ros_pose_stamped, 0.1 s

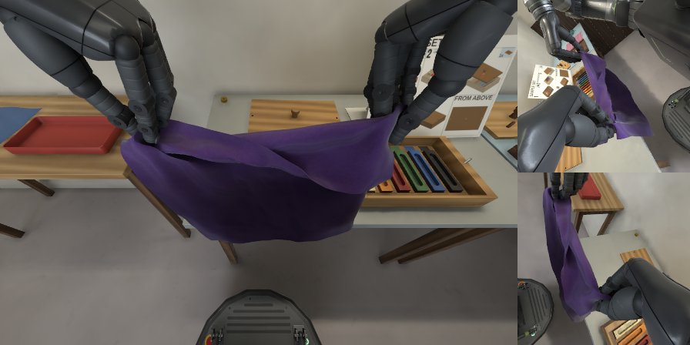R 316 -134 340, -24 0 -97, 74 64 -18, 0, tips 15 38 126, 22 50 125, 4 47 126, -13 47 122, -28 49 109. L 316 117 340, 0 -2 -100, 0 100 -2, 0, tips 15 -39 126, 21 -53 126, 4 -49 127, -13 -47 122, -27 -49 110. Base. Head 0 43. Camera 160 -1 469, 60 0 -80, 0 -100 0
right_pose: {position: {x: 0.3160, y: -0.1343, z: 0.3401}, orientation: {x: -0.420, y: -0.900, z: 0.049, w: 0.109}}
right_gripper: {position: 0.0000}
right_thumb: {thumb_x: 0.0148, thumb_y: 0.0379, thumb_z: 0.1258}
right_index: {index_x: 0.0219, index_y: 0.0497, index_z: 0.1255}
right_middle: {middle_x: 0.0041, middle_y: 0.0473, middle_z: 0.1258}
right_ring: {ring_x: -0.0128, ring_y: 0.0468, ring_z: 0.1218}
right_little: {little_x: -0.0281, little_y: 0.0488, little_z: 0.1088}
left_pose: {position: {x: 0.3158, y: 0.1172, z: 0.3399}, orientation: {x: -0.001, y: -1.000, z: 0.008, w: 0.001}}
left_gripper: {position: 0.0000}
left_thumb: {thumb_x: 0.0152, thumb_y: -0.0385, thumb_z: 0.1258}
left_index: {index_x: 0.0210, index_y: -0.0526, index_z: 0.1263}
left_middle: {middle_x: 0.0040, middle_y: -0.0495, middle_z: 0.1270}
left_ring: {ring_x: -0.0127, ring_y: -0.0469, ring_z: 0.1218}
left_little: {little_x: -0.0272, little_y: -0.0488, little_z: 0.1096}
base: {forward: 0.0000, left: 0.0000, turn_left: 0.000}
head: {pan: -0.001, tilt: 0.752}

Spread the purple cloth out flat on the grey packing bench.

right_pose: {position: {x: 0.3159, y: -0.1344, z: 0.3403}, orientation: {x: -0.530, y: -0.839, z: 0.065, w: 0.101}}
right_thumb: {thumb_x: 0.0157, thumb_y: 0.0550, thumb_z: 0.1202}
right_index: {index_x: 0.0207, index_y: 0.0410, index_z: 0.1226}
right_middle: {middle_x: 0.0038, middle_y: 0.0439, middle_z: 0.1238}
right_ring: {ring_x: -0.0128, ring_y: 0.0475, ring_z: 0.1218}
right_little: {little_x: -0.0280, little_y: 0.0487, little_z: 0.1087}
left_pose: {position: {x: 0.3156, y: 0.1175, z: 0.3400}, orientation: {x: -0.001, y: -1.000, z: 0.008, w: 0.000}}
left_thumb: {thumb_x: 0.0164, thumb_y: -0.0557, thumb_z: 0.1201}
left_index: {index_x: 0.0202, index_y: -0.0437, index_z: 0.1230}
left_middle: {middle_x: 0.0042, middle_y: -0.0445, middle_z: 0.1244}
left_ring: {ring_x: -0.0127, ring_y: -0.0468, ring_z: 0.1218}
left_little: {little_x: -0.0271, little_y: -0.0488, little_z: 0.1096}
base: {forward: 0.0001, left: -0.0002, turn_left: 0.000}
head: {pan: -0.004, tilt: 0.752}
